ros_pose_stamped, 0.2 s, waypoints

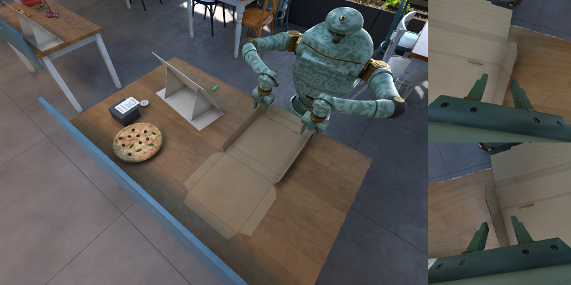R 590 -146 50, -1 -1 -100, 0 100 -1, 50. L 590 142 50, 1 1 -100, 0 100 1, 50. Base. Camera 1437 219 924, -46 -38 -80, -64 77 0
right_pose: {position: {x: 0.5899, y: -0.1461, z: 0.0503}, orientation: {x: 0.002, y: -1.000, z: 0.007, w: 0.004}}
right_gripper: {position: 0.0500}
left_pose: {position: {x: 0.5899, y: 0.1417, z: 0.0502}, orientation: {x: -0.002, y: 1.000, z: 0.005, w: 0.006}}
left_gripper: {position: 0.0503}
base: {forward: 0.0000, left: 0.0000, turn_left: 0.000}

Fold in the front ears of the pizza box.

right_pose: {position: {x: 0.5828, y: -0.1469, z: 0.0463}, orientation: {x: 0.003, y: -1.000, z: 0.005, w: 0.005}}
left_pose: {position: {x: 0.5915, y: 0.1430, z: 0.0462}, orientation: {x: -0.002, y: 1.000, z: 0.008, w: 0.004}}
base: {forward: -0.0002, left: 0.0005, turn_left: 0.000}
